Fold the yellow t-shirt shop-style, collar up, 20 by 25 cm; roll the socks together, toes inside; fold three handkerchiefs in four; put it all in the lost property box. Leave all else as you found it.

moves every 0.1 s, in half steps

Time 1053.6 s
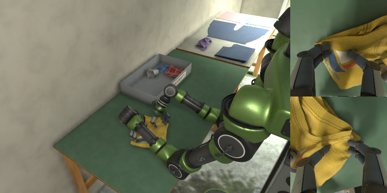C538 R510744493500600500585500552046t500468646i512531647m488531646e599716467 L479744469500600501563499578042t500530645i512471647m488471646e529709397

R498504502500494500500 L503506496498496500500
R498504502500490500500i500501500 L505506491498492500500
R495504505500484500500m500500501 L507506489498486500500
R493502505500480500500 L506506487498482498500t500499501i500500499
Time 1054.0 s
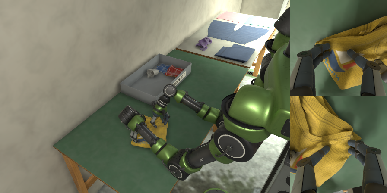C538 R509744493500600500583500556046t500468646i512531647m488531646e598715468 L479744469500600501560500580042t500530645i512471647m488471646e530710397

R491502507500476500500t500500499i500500499 L508506485498476498500
R489504507500472500500 L510506483500472498500
R485504508500468500500 L511506478500468500500t500499500
R483502506500464502500t500499500 L513506478500464500500
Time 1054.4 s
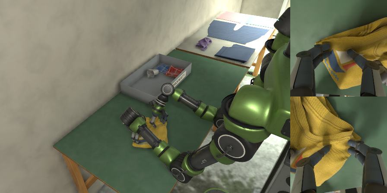C538 R508744494500600500574500567045t500469645i512531646m488531647e595714470 L480744467500600501548499588042t500530646i512471646m488471646e532712394

R481502507500462502500 L513506476498462500500
R479502507500462502500t500499501 L515506478498462500500
R479502507500462500500 L515506478498462500500i500499501m500498501
R478502505500462500500 L518506480498462500500
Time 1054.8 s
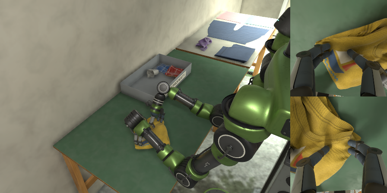C538 R504744496500600500559500581046t500468645i512531646m488531647e590711473 L482744464500600501529499596042t500530646i512471646m488471646e537715390

R478502505500462500500i500500501 L518506480498464500500
R476502503500464500500 L518506482498464500500
R476502503500466500500t500499501 L518506482498466500500
R476502501500466500500 L518506484500466498500
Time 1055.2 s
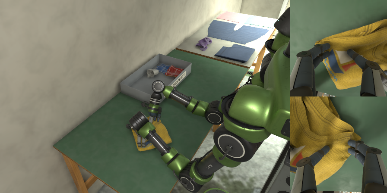C538 R501744496500600500542500591046t500468645i512531647m488531647e584707475 L484744461499600501510499600043t500530646i512471647m488471647e541717386

R476502501500468502500 L518506484500468498500
R476502499500468502500i500501500 L518506484500468498500
R476504499500468500500 L518506486498468500500t500499499m500499500
R475502497500468500500 L521506487498468500500
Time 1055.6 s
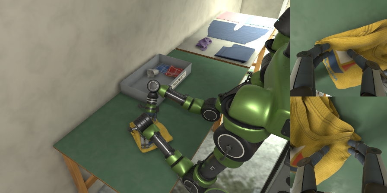C538 R497744497500600500528500596046t500468646i512531647m488531647e578703477 L486744459500600501494499600043t500530646i512471647m488471647e545718383

R479504497500470500500 L519506489498472500500
R481502496500474500500 L517506490500474500500t500499500i500500499
R485502496500478500500 L515506492500480500500
R488502498500484500500 L511506493500484498500
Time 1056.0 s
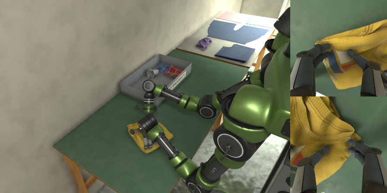C538 R494744496500600500512500599046t500468646i512531647m488531647e573699478 L489744458499600501479499598042t500530645i512471646m488471646e548719381

R492504497t500500499 L509506495498490498500
R496504499500494502500 Lt500499501i500499501
Lm500498501
Rt500499500
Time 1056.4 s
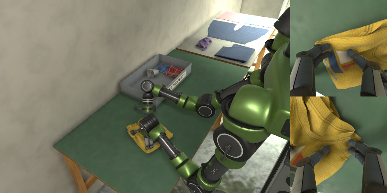C538 R492744496500600500506500600046t500468645i512531647m488531647e572698479 L490744458500600501474499596042t500530645i512471646m488471646e549719381

hold
Rm500501501
hold
hold
Rt500499501
hold
Rm500502500
Ri500500499
hold
hold
Lt500499500m500498500
Ri500500501
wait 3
R502486498502504504500 L503490496500502500500
R502470498505506507500 L503472496500504502500
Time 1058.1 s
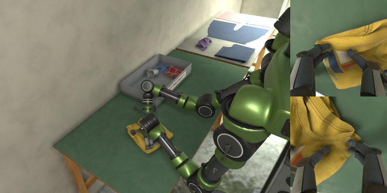C538 R492744496499600500507500600046t500468646i512531647m488531647e572698479 L490744457500600501474499596042t500530646i512471647m488471646e549719381

R502456498507510511500 L503458496502506504500
R504450498510510515500t500501500 L504452498503506506500
R504452498510512515500m500499500 L504452498505506505500t500501500m500501500
R506456497510512513500 L502456500503508506500
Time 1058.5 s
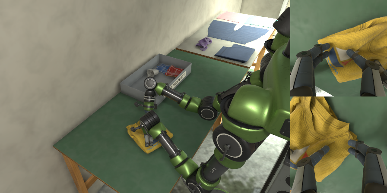C538 R492737496493600505512495599047t500468646i512531647m488532647e576702477 L490737457497600502477497597042t500529646i512471647m488470647e548719381

R508462499506516511500 L498462500503518506500
R512466500503520508500 L490466501501530508500
R520470499499526506500 L482470500501540508500
R528472498499528506500 L474472501501544508500
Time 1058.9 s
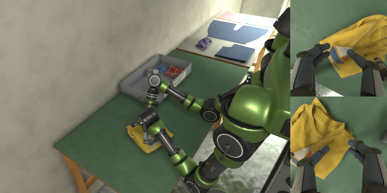C538 R494731496488599509523494597046t500468646i512531647m488531647e579704475 L489731457494600504490496599043t500530646i512471647m488471647e546719383

R536474497499528506500 L470474500501546508500
R538476499499528506500 L466476502501544510500
R538478497499526504500 L468478504501544510500
R536482497499526504500 L471482508501544510500
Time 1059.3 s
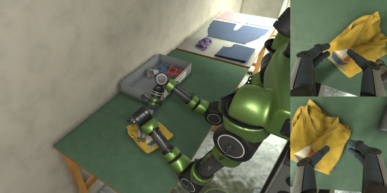C538 R499727496486599510538496592046t500468646i512531647m488531647e585708474 L483728458490599507516495599043t500530646i512471647m488471647e541717386

R532484496496526502500 L475484509501546508500
R528486496496526502500 L479486511499546510500
R526488495494526501500 L483486510499546510500
R524490495496524501500 L485488512497546510500
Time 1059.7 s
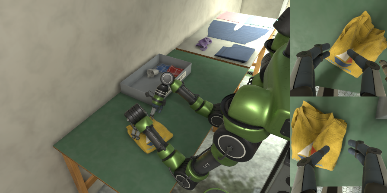C538 R504725495487599510551498586046t500468646i512531647m488531647e589711472 L479725460487599509541497591043t500530646i512471647m488471647e536714389

R523490493496524499500 L487490510497546510500
R521492493496524499500 L487492510497546510500
R521492493494524499500 L487492510497544510500
R517494494494524501500 L489494507497542510500
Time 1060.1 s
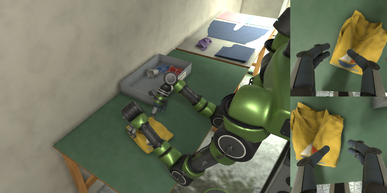C538 R507724494489599509562500578046t500468646i512531647m488531647e592712471 L477724461484598512563501578043t500530646i512471647m488471647e532712392

R514496496 L493496505499530508500
hold
L500498500500506502500
hold
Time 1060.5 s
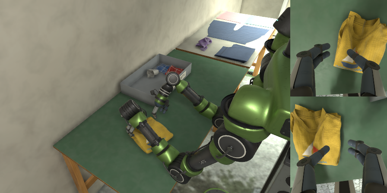C538 R509724494489599508568502574046t500468646i512531647m488531647e594713470 L476724462482597514572504569043t500530646i512471647m488471647e530711393

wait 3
L502500500
hold
hold
R501514494496504501500 L500514502499502494500
R500530488490506501500 L498530502498502486500
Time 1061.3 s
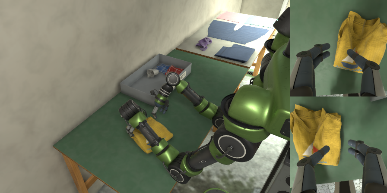C538 R508724494489599507568502573046t500468646i512531647m488531647e594713470 L476725463483598514573503568043t500530646i512471647m488471647e530711393

R500544484486510500500 L496542502499504480500
R500546486484510500500 L494546503499504478500
R500544488486510500500 L496544502499504478500
R499542490486508502500 L496542502499504480500
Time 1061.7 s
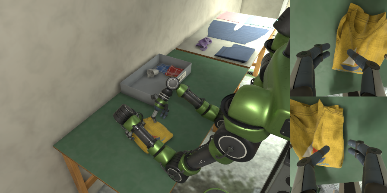C538 R508732491489599500572508569046t500468646i512531647m488531647e597715469 L475732463496599513574495567043t500530646i512471647m488471647e527710394

R499540492488506502500 L500540500498504482500
R499538494490506501500 L500538500498502486500
R499536494 L502536502498502488500
R498534496496504499500 L502534502499502492500
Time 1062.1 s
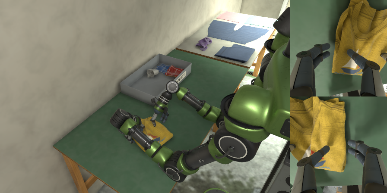C538 R508738490488599495574512566046t500468646i512531647m488531647e599716468 L475738463504599512574489566043t500530646i512471647m488471647e525709394

R498532496496502499500 L504532501499502492500
R498530498496502499500 L504530501499502492500
R500528498494502501500 L504528503499502490500
R500526500496504499500 L504524503499502492500
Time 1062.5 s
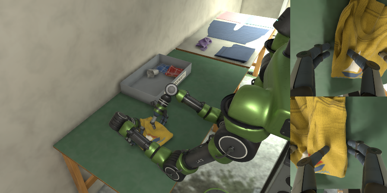C538 R507743490489599492575513565046t500468646i512531647m488531647e600716468 L475744464509599511575486565043t500530646i512471647m488471647e524708395

R502518500 L504518501
R500510500498502500500 L504510499498500498500
R502502498
Rt500499500 L502502500
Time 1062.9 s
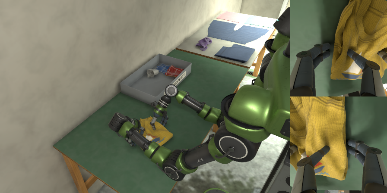C538 R507745490489599491576514564046t500468646i512531647m488531647e600716468 L476745464511599510575485565042t500530646i512471647m488471647e524708395

hold
hold
R500500498t500505500i500495500m500495500 L504502499502500498500t500495500i500505500m500505500
hold
R498500496498500502500t500505500i500495500m500495500 L506502501503500496500t500495500i500505500m500505500
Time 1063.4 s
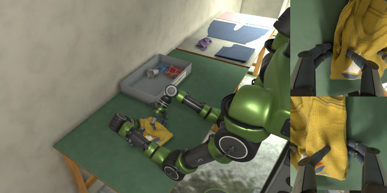C538 R507745490489599491576514564039t500471646i512527647m488527647e600716468 L476745464512599511574484565035t500527646i512474647m488475647e524708395

R495500495497500504500t500506500i500495500m500495500 L506502503t500495500i500505500m500505500
R495500495495500505500t500506500i500495500m500495500 L506502503503500496500t500495500i500505500m500505500
R495500495495500505500t500506500i500495500m500495500 L506502503505500495500t500495500i500505500m500505500
R495500495495500507500t500506500i500495500m500494500 L506500503505500493500t500495500i500505500m500505500
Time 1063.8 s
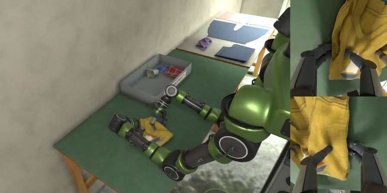C538 R506745489486598488575518563029t500477646i512522647m488522647e601716468 L477745465514598513574480564026t500522646i512480647m488480647e524708395

R495500495495500507500t500506500i500495500m500494500 L506500503507500493500t500495500i500505500m500505500
R497502494495500509500t500506500i500495500m500494500 L508500503507500491500t500495500i500505500m500505500
R497500494493500509500t500506500i500494500m500494500 L506502503509500491500t500495500i500505500m500505500
R495502495491500511500t500507500i500494500m500494500 L506502503511500489500t500495500i500505500m500505500
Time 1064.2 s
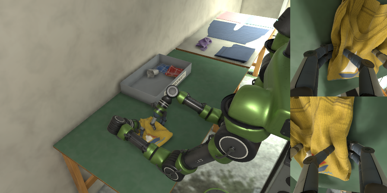C538 R505745488482597486575523563019t500481646i512518647m488517647e602717468 L478745466519597517573475564017t500518646i512484647m488484647e523708394

R496500497489500511500t500507499i500494499m500494499 L506502503512500486500t500495500i500506500m500506500
R496502497488500514500t500507499i500494499m500494499 L506502503512500486500t500494500i500506500m500506500
R498502496488500514500t500507499i500494499m500494499 L506502501510500487500t500494500i500506500m500506500
R499502496490500513500t500504499i500495500m500494500 L504502501507500491500t500494499i500507499m500507499
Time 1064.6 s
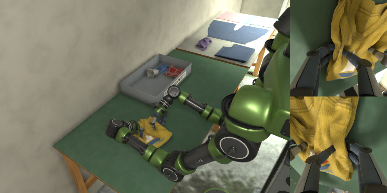C538 R504745487475594479572533561009t500486646i512513647m488512647e604717468 L478745467527594523570465562009t500514647i512488648m488488648e522707394

R499502496493500509500t500501499i500495500 Lt500499499i500507499m500507499
Ri500494500m500494500 Li500508499m500508499
Ri500493499m500493499 Li500508499m500502499
Ri500493499m500492499 Li500508499m500501499
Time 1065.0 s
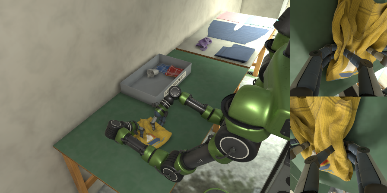C538 R504745487472593477571537560009t500484647i512510648m488509648e605718468 L479746467528593524570463561009t500517647i512492648m488491648e522707393

Rt500503499i500493499m500492499 Lt500494498i500505498m500505498
Ri500493499m500492499 Lt500488495i500508495m500510496
Ri500492499m500497499 Lt500483492i500512493m500514494
Rt500506498i500496498m500495498 Lt500482492i500514493m500514494
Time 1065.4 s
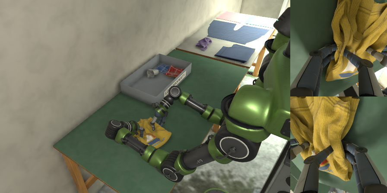C538 R504745487472593477571537560008t500481647i512507648m488506648e605718468 L479746467528593524570463561006t500515645i512493647m488493647e522707393

Rt500512496i500492496m500491496
Rt500518493i500488494m500486494
Rt500520491i500486493m500484492
hold
hold
Rm500485493
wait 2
R502496500498500502500 L502496498502500500500
R502490500497500504500 L502490498504500498500
R502484502497498506500 L502484498506500497500
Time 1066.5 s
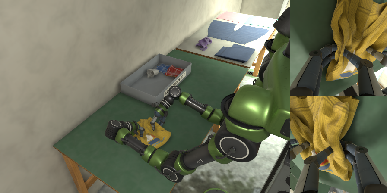C538 R504745487471593476571537560006t500483646i512506647m488505648e605718468 L479745467528593525570463561005t500515645i512493647m488493647e522707393

R502480502497498508500 L502480498506500497500
R502478502497498508500 L502476498508500497500
R502476502497500508500 L501474496508498497500
R502474502497498508500 L501472496508498497500
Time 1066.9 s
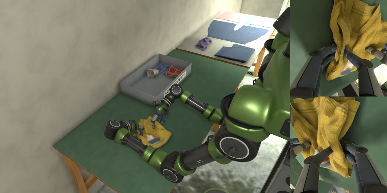C538 R504742487467591474569542560006t500483646i512506647m488505648e606718468 L479742467530591528569459560005t500515645i512493647m488494646e522708392

R502470502497498508500 L502470498508496497500
R504468503497496508500 L504468498508496497500
R505464505497496508500 L504466499508496497500
R507462507497496508500 L506462499508498497500
